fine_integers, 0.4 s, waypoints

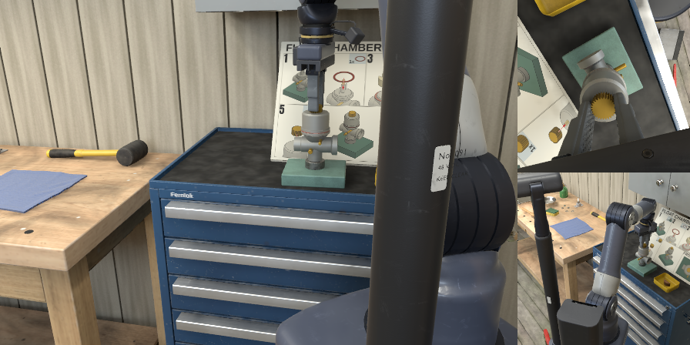R 535 -92 163, 0 0 -100, -71 70 0, 25. Base. Camera -320 378 366, 87 -35 -34, -38 -93 -2
53482,-9217,16316,-12094,28970,-66,2491,0,0,0

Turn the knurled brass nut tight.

53491,-9210,16360,-12202,28921,-78,4992,1,1,2
